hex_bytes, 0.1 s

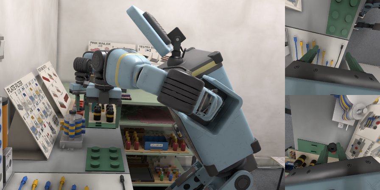R -263 366 1350, 0 100 0, -82 0 -57, 27. L -110 298 927, 0 100 0, 99 0 14, 88. Base. Camera 484, 2 20 98, 100 -9 0

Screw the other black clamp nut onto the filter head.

8748767647FE7FF722DB2800800800800800800321800800800
